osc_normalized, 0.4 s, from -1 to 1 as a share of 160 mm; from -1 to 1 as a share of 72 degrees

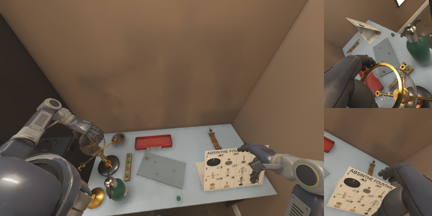R 402 -231 477, 0 0 -100, 98 20 0, 96, tips 15 -12 123, 21 106 124, 4 106 125, -13 107 122, -28 104 102. L 343 529 378, 0 0 -100, -15 99 0, 96, tips 15 21 118, 21 -115 119, 5 -115 121, -12 -116 117, -27 -111 98. Base. Head 18 43. Camera 112 28 958, 70 22 -68, 30 -95 0

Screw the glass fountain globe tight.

[0.001, -0.002, -0.001, 0.000, 0.000, 0.000, -1.00, 0.000, 0.000, 0.000, 0.000, 0.000, 0.000, 0.000, 0.000, 0.000, 0.000, 0.000, 0.000, 0.000, 0.000, 0.000, 0.002, -0.014, 0.001, 0.003, 0.006, 0.559, -1.00, 0.000, 0.000, 0.000, 0.000, 0.000, 0.000, 0.000, 0.000, 0.000, 0.000, 0.000, 0.000, 0.000, 0.000, 0.000, 0.000, 0.000, 0.000, 0.000, 0.000]
